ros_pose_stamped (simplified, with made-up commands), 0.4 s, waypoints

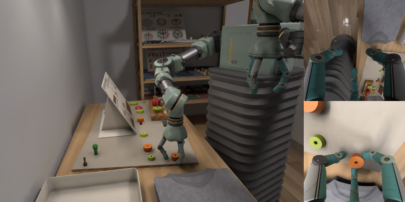R 504 34 825, 1 -1 -100, -80 60 -1, 46, tips 0 -31 146, 27 16 145, -26 15 146. L 346 262 1141, 0 0 -100, 98 17 0, 66, tips 0 41 146, 36 -21 146, -35 -20 146. Base. Camera 947 644 1306, -47 -83 -30, -87 50 -3
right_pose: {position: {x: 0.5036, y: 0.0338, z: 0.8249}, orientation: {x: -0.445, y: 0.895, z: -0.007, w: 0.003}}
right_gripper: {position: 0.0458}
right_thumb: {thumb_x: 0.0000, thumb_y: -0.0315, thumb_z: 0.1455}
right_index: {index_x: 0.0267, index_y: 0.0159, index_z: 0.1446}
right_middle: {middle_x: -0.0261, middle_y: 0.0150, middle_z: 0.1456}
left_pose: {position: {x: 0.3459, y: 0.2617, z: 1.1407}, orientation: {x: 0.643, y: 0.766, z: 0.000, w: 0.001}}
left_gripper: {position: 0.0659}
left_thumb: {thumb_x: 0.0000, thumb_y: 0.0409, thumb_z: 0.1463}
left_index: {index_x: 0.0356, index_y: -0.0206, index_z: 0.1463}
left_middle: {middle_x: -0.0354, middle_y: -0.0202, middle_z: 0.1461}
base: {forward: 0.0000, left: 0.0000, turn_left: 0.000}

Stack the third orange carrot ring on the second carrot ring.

right_pose: {position: {x: 0.5032, y: 0.0340, z: 0.8281}, orientation: {x: -0.448, y: 0.894, z: -0.002, w: 0.003}}
right_gripper: {position: 0.0362}
right_thumb: {thumb_x: 0.0000, thumb_y: -0.0271, thumb_z: 0.1451}
right_index: {index_x: 0.0229, index_y: 0.0131, index_z: 0.1443}
right_middle: {middle_x: -0.0217, middle_y: 0.0122, middle_z: 0.1440}
left_pose: {position: {x: 0.3475, y: 0.2623, z: 1.1402}, orientation: {x: 0.643, y: 0.766, z: 0.001, w: 0.001}}
left_thumb: {thumb_x: 0.0000, thumb_y: 0.0410, thumb_z: 0.1463}
left_index: {index_x: 0.0352, index_y: -0.0206, index_z: 0.1464}
left_middle: {middle_x: -0.0353, middle_y: -0.0197, middle_z: 0.1461}
base: {forward: 0.0000, left: 0.0001, turn_left: 0.001}
